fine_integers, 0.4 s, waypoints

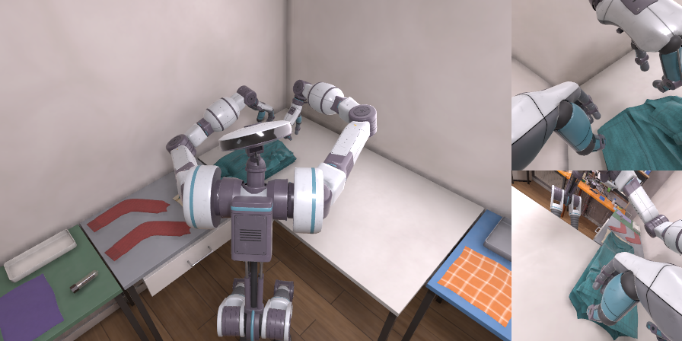R 785 -130 154, 6 -6 -100, -74 67 -8, 36, tips 22 30 153, 29 87 155, 6 86 154. L 878 31 149, -4 4 -100, -74 67 5, 36, tips 21 -30 153, 30 -86 155, 6 -86 155. Base. Camera -788 -133 1292, 74 10 -66, 9 -99 -5
78471,-13008,15357,-12594,28463,-1237,3632,2165,2972,15349,2940,8651,15469,603,8636,15412,87816,3103,14947,12583,-28574,-811,3587,2123,-2976,15322,2964,-8596,15478,608,-8609,15467,0,0,0

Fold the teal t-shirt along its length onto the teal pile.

74422,-11167,7939,-12900,29125,1293,3634,2168,2974,15354,2942,8646,15471,598,8705,15393,90328,2325,7642,12529,-28489,-1235,3548,2162,-3056,15321,2974,-8566,15411,606,-8602,15471,7,-1,0
